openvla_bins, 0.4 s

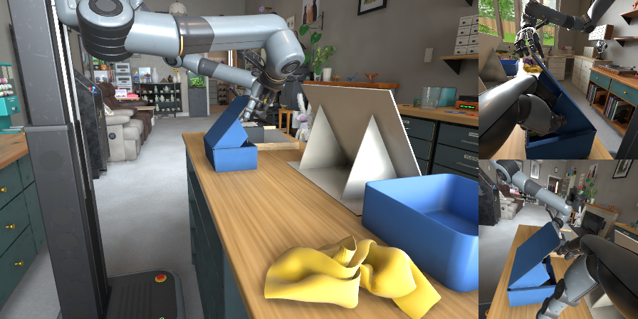R 34 -143 845, -40 75 53, 25 -47 85, 96, tips 17 -13 122, 29 104 124, 6 107 125, -18 105 121. L -49 -132 1116, -62 77 -18, -28 0 96, 0, tips 17 -40 123, 24 -54 125, 6 -53 124, -14 -43 56. Base. Camera 1096, -1 -96 -27

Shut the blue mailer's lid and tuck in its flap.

122 106 133 102 176 119 255 128 128 128 128 129 128 128 128 128 128 128 128 128 128 128 128 128 128 0 128 128 128 128 128 128 128 128 128 128 128 128 128 128 128
